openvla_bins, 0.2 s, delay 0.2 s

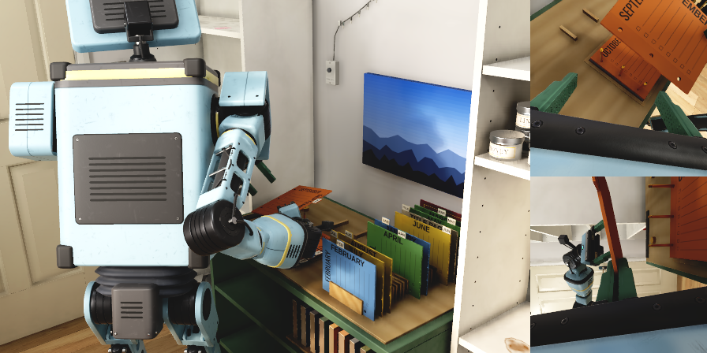R 51 103 1603, -21 -24 95, 27 92 29, 3. L -9 25 1796, 65 75 -9, -48 31 -82, 110. Base. Camera 817, -4 -94 -34

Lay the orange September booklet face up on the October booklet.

132 136 131 127 128 136 1 128 128 128 128 128 128 255 128 128 128
